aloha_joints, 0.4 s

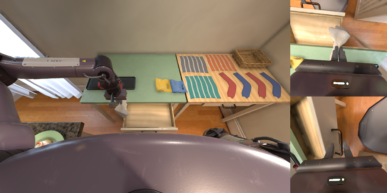R joints 20 23 -122 95 71 -67 -38, 212 -44 731, 53 0 -85, -85 0 -53, 30. L joints 96 43 -112 117 -72 -5 163, 392 160 957, 0 0 -100, -1 100 0, 3. Torso joints 814. Base. Head 0 60. Camera 120 1 1508, 49 0 -87, 0 -100 0
[1.667, 0.752, -1.947, 2.048, -1.262, -0.081, 2.847, 0.03, 0.355, 0.395, -2.128, 1.664, 1.244, -1.164, -0.667, 0.27, 0.814, 0.000, 0.000, 0.000, 0.001, 1.051]

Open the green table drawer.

[1.638, 0.668, -1.932, 2.022, -1.261, -0.093, 2.907, 0.04, 0.413, 0.602, -2.130, 1.964, 1.359, -1.170, -0.758, 0.31, 0.812, 0.000, 0.000, 0.000, 0.001, 1.049]
